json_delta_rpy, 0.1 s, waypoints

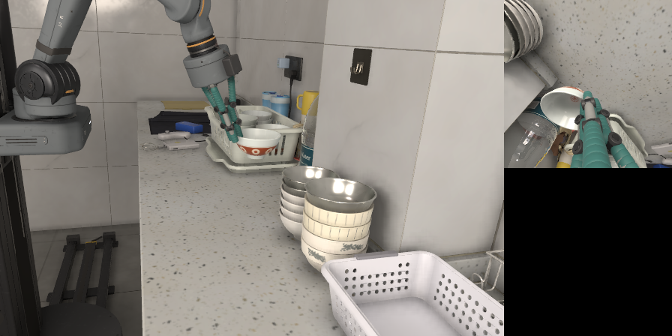R 514 -281 177, 37 6 -93, -91 -17 -37, 7. Camera 301 -1156 394, 27 91 -31, 96 -27 5

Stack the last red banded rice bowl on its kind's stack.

{"arm": {"position": {"x": 44.5, "y": 89.5, "z": 24.5}, "rotation": {"roll": 0.6, "pitch": -0.4, "yaw": 3.2}, "grip": 0.00}}
